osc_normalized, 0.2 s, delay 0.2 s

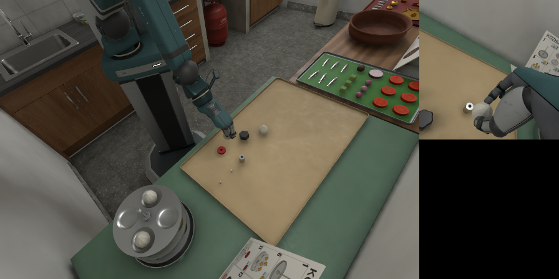R 484 288 140, -6 17 -98, 95 31 0, 14, tips 15 27 124, 16 67 125, 6 45 63. Camera 932 201 705, -61 3 -79, 23 96 -14

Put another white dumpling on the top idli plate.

[0.135, -0.250, 0.074, 0.001, 0.001, -0.141, 0.99, 0.000, 0.000, 0.000, 0.000, 0.000, 0.000, 0.000, 0.000, 0.000]
